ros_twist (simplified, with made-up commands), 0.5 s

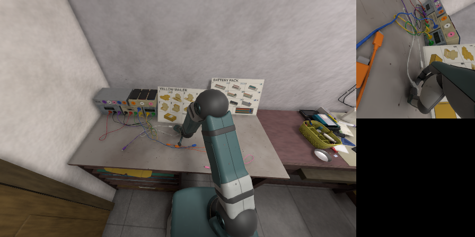R 563 179 -1, 29 -24 -92, 69 72 3, 2, tips 18 34 106, 18 58 108, 6 44 65. Base. Camera 19 176 757, 68 3 -74, 4 -100 0

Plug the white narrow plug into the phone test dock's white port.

twist: {linear: {x: 0.002, y: 0.001, z: 0.007}, angular: {x: -0.40, y: -0.68, z: 0.52}}
gripper: {position: 0.000}
thumb: {thumb_x: 0.000, thumb_y: 0.000, thumb_z: 0.000}
index: {index_x: 0.000, index_y: 0.000, index_z: 0.000}
middle: {middle_x: 0.000, middle_y: 0.000, middle_z: 0.002}
cmd_vel: {linear: {x: 0.000, y: 0.000}, angular: {z: 0.000}}
